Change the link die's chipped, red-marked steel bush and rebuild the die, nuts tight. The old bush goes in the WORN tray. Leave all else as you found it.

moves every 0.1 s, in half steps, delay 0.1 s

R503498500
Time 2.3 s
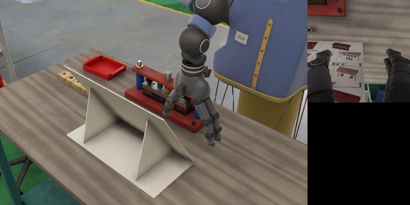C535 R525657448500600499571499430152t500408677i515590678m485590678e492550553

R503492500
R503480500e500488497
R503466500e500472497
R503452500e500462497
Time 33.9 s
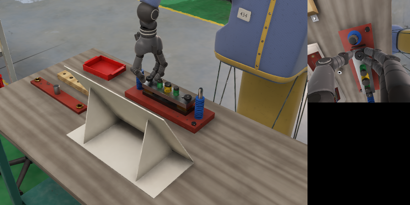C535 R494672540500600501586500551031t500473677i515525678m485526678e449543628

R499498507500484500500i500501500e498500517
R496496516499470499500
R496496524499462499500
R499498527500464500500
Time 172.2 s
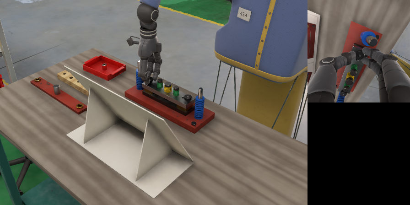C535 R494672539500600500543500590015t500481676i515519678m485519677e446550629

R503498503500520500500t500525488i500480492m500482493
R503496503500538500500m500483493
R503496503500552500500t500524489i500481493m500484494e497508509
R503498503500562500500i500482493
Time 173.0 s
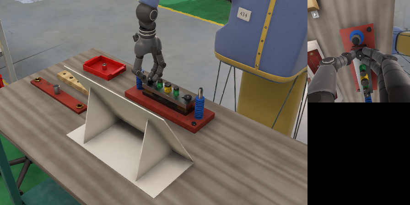C535 R494672540501600500587500549015t500481676i515518678m485519677e445552630

hold
Rt500523490i500484494m500485494
Rt500517493i500488496m500489496
Rt500506498i500496499m500496499
Rt500499500i500501500m500501500
Rt500498500i500502500m500502500
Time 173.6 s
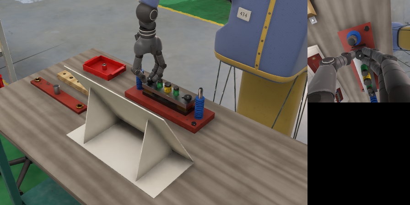C535 R494672540501600500589500546017t500479677i515518678m485519677e445552630

Rt500498500i500504500m500503500
R503498500t500497499i500504500m500504500
Rt500494499i500507500m500505500
Ri500505500
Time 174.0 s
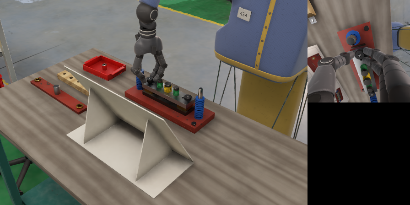C535 R494672540501600500589499546026t500475676i515523678m485523677e445552630

Rt500497500
Rm500502501
Rt500500501
hold
R503496500501498501500
R503496500501488501500
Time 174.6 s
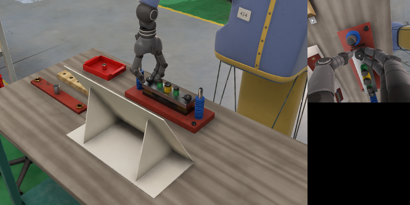C535 R494672540501600500589499546032t500472677i515526678m485527678e445552630

R504498498500476500500
R504498498500460500500e500500506
R503498500500446500500
R504496498500442500500
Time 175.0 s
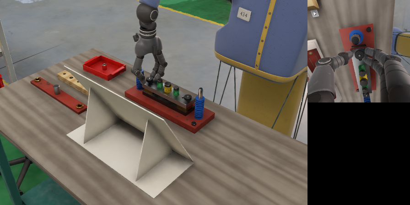C535 R494672540500600500576499565032t500472677i515526678m485527678e445551629

R504496498500444500500e499498504
R503498500500456500500
R503498500500472500500
R503498500500486500500
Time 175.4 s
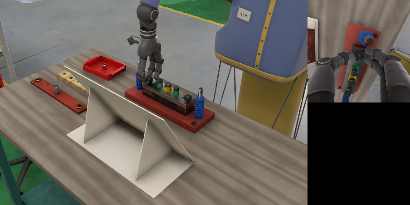C535 R494672540500600501549499587032t500472677i515526678m485527678e446550629

hold
hold
R503498500499500501500t500505500i500496500m500495500
Ri500491500
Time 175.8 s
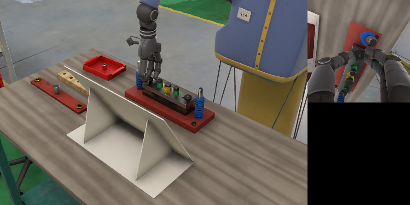C535 R494672540500600501544499590032t500472677i515526678m485527678e446551629

R503496500t500506500i500496500m500494500
Rt500501500i500495500m500494500
Rt500502499i500499500m500498500
Rt500512495i500491497m500491496
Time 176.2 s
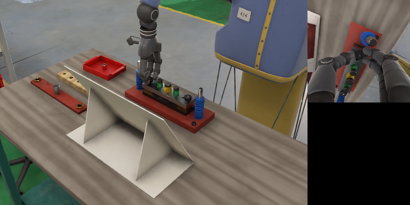C535 R494672540500600500544500590022t500477677i515521678m485521679e446551629

Rt500524490i500483494m500483493
Rt500523490i500483493m500483493
Rt500522490i500483493m500483493
hold
Rt500521491m500483494
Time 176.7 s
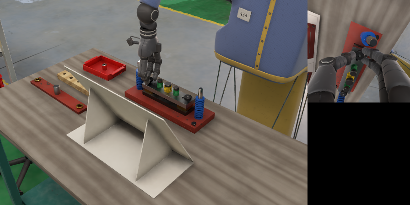C535 R494672540500600500544500590015t500480676i515518677m485519677e446551629

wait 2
Rm500484494
Rt500520491i500484494
hold
R503498500500502500500m500485494
R503498500500518500500
R503496500500538500500e497506506
R503496500500554500500
R504496501500562500500t500522490i500483493m500482493e499504507
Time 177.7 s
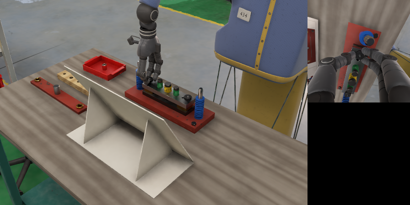C535 R494672540500600500556500583015t500480676i515517677m485519677e445551629

R506496500500564500500t500525489i500483493m500479492
R506496497499558501500t500527486i500483492m500477490
R506496497499536501500t500527487i500484493
R506496497500514500500t500526488m500477491
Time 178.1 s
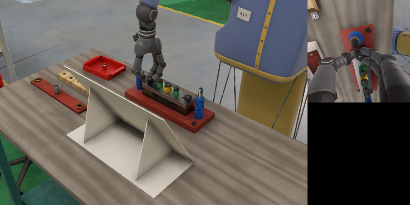C535 R494672540500600500586500551014t500481675i515514676m485520678e445552630

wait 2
Rt500513495i500492497m500488496
Rt500500499i500499500m500499500
Rt500499500i500501500m500501500
Rt500498500i500503500m500503500
Rt500497500i500504500m500504500
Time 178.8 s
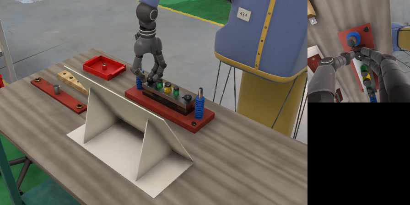C535 R494672541500600500589500546017t500478676i515515677m485521678e445552630

Rt500492500i500512500m500508500
Rt500485500i500520500m500512500
Rt500489500i500520500
Ri500510501m500506500
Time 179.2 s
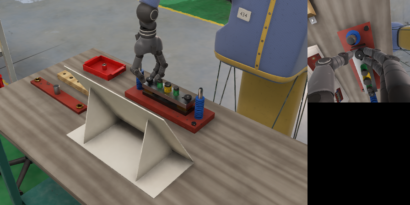C535 R494672540500600500589500546034t500470676i515526677m485529678e445552630

Rt500499501i500502501
Ri500498501
R503498500
R503490500
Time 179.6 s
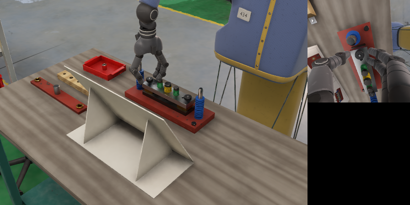C535 R494672540501600500589500546048t500464677i515535678m485534678e445552630

R503474500
R500460494e510480510
R492450482500498500500e511474505
R474448475500496500500e510478510
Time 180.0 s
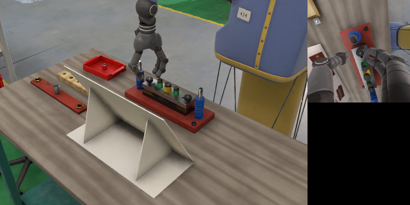C535 R493665538500600500589500546048t500464677i515535678m485534678e447548631

R448448476500492500500e518466519
R425456484500490500500e522460526
R409464491500490500500e512478531
R401478497500490503500e501502531
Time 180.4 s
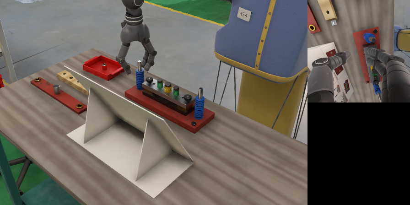C535 R480657535501600500586499551048t500464677i515535678m485534678e450541634

R398488503500490503500e495512528
R398496509500490503500e494516527
R398500512500490503500e492516523
R398506512500490503500e492518517
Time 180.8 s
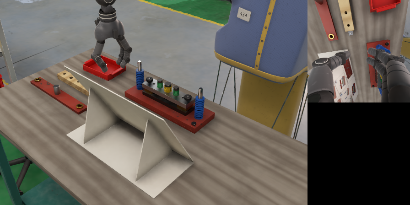C535 R457655536501600500582499558048t500464677i515535678m485534678e450542641

R399510514500490503500e490520513
R400516516500490503500e490522510
R400520516500490503500e490520505
R401522517500490503500e490522499
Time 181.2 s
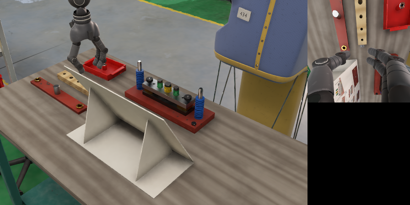C535 R435658539501600500577499564048t500464677i515535678m485534678e448546644

R404524517500490503500e484534499
R406532518500490503500
R406540518500490503500
R417546518500492503500
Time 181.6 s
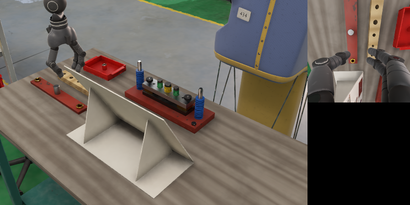C535 R413664543501600500572499570048t500464677i515535678m485534678e446551644

R431552515500492503500
R452550510500494503500
R475540506
R492526503
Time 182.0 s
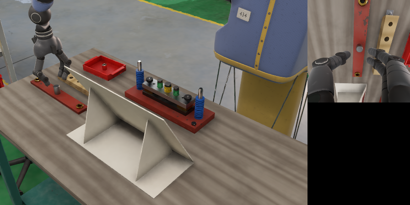C535 R398676546501600501568499573048t500464677i515535678m485534678e443559640

hold
R506500500499498501500
hold
hold
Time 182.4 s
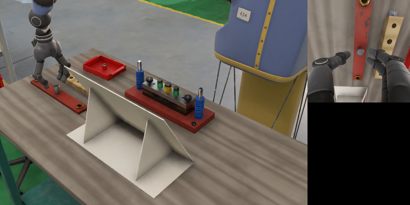C535 R398678546501600500568500574048t500464677i515535678m485534678e442560641

R503508500t500506500i500495500m500495500
R503522500
R501534501t500506500i500495500m500495500e486542500
R501538501499502501500t500506500i500495500m500495500e486544503
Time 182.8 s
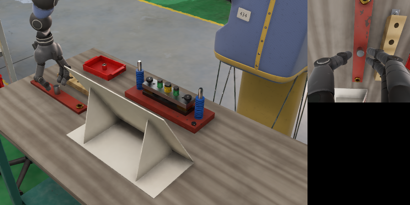C535 R398682546500600500568500574038t500470677i515530678m485530678e441564641

R503534503t500506500i500495500m500495500e490532499
R504520501t500506500i500495500m500495500e494518495
Rt500506500i500495500m500495500e496514496
Rt500506500i500495500m500495500
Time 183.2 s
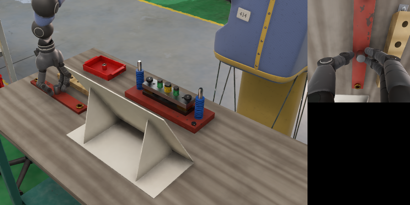C535 R398688546500600500568500573025t500477677i515525678m485524678e440567641

R503496500t500506500i500495500m500495500
Rt500506500i500495500m500495500
Rt500506500i500495500m500495500
Rt500502499i500499499m500499499
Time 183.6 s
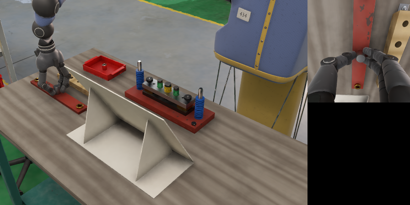C535 R398688546500600500568500573016t500482678i515521679m485520679e440568642

Rt500513494i500490496m500490496
Rt500525487i500480492m500481492
Rt500533481i500473488m500474489
hold
Rt500532482
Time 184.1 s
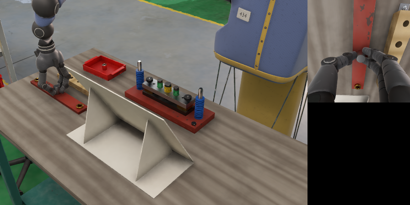C535 R398689546500600500568500573011t500484676i515519677m485517677e440568642

hold
R503492500504500498500
R503488500506500497500
R503486500503500497500
R501482501
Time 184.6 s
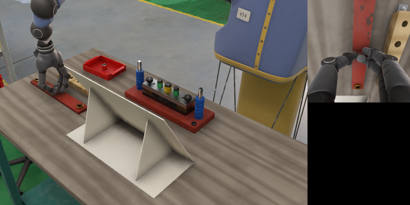C535 R398688546502600502568497573011t500485676i515519678m485517677e440567639

R501476501
R504474498
R506476497
hold
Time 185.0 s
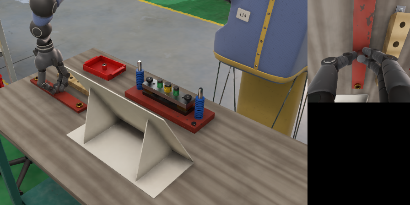C535 R398687546502600502568497573011t500485676i515519678m485517677e440567640

R501474499
hold
hold
R510474510
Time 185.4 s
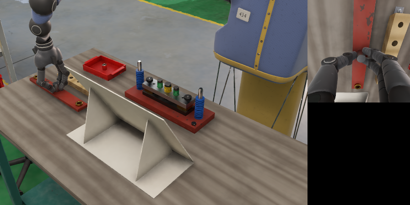C535 R398685546502600502568498573011t500485676i515519678m485517677e440566640

R516456518
R533434523
R554422524
R574420518503500500500e512472531
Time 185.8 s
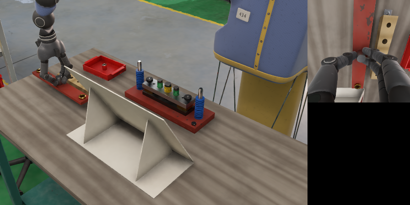C535 R404675551501600501568498573011t500485676i515519678m485517678e442562648

R587424510e513470524
R595430501e513472518
R600438498e512476514
R602442494e517460505
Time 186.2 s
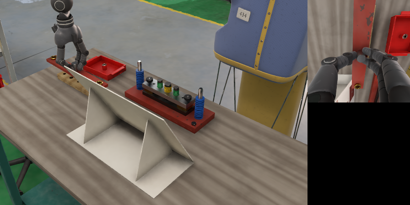C535 R424663552501600502568498573011t500485676i515519678m485517678e445556655

R602446491e521448495
R604448488e518456492
R606452484e512468487
R606456481e511472483
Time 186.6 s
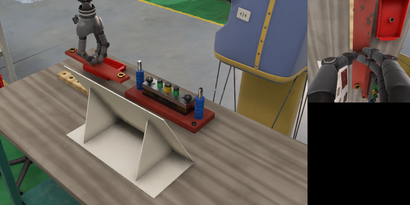C535 R446654549501600502568498573011t500485676i515519678m485517678e449547654

R606458481e509474478
R608460478e509474473
R607462474e510472466
R605466473e510472460
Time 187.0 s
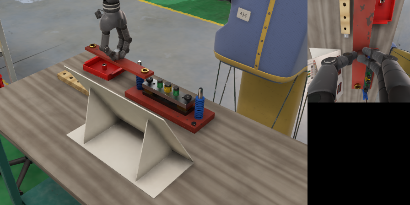C535 R465649546501600502568498573011t500485676i515519678m485517678e451542650

R608466470e511470453
R607470468e514470447
R605474464e514472442
R605480459e515474432
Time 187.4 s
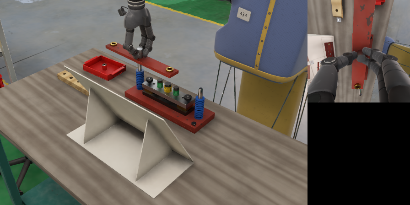C535 R490644538501600502568498573011t500485676i515519678m485517678e455533636

R602486453e515478423
R588496448e513488419
R571502446e512494423
R543508455e508502439
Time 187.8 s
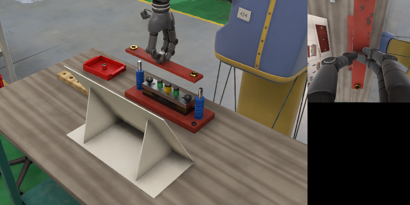C535 R507645529501600503568497573011t500485676i515519678m485517678e458529622

R520508467500498497500e500508462
R507502481e497510483
Re497506497
hold
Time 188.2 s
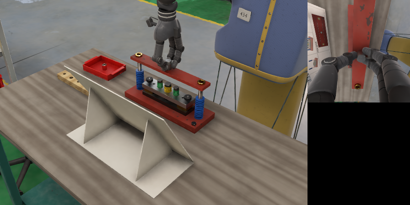C535 R511648523502600503567496574011t500485676i515519678m485517678e459530612

hold
hold
hold
hold
